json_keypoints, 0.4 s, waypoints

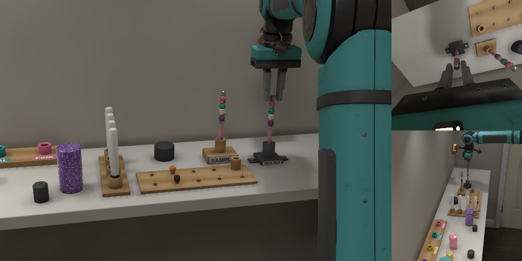R 821 -122 933, 0 0 -100, -2 100 0, 21. Camera -273 253 1256, 93 -16 -34, -16 -99 2
{"arm": {"points": [821.0, -122.1, 1052.6, 821.3, -142.6, 932.6, 820.3, -101.8, 932.6]}}

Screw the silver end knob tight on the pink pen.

{"arm": {"points": [821.2, -121.4, 1052.2, 838.4, -132.8, 932.2, 803.8, -111.2, 932.2]}}
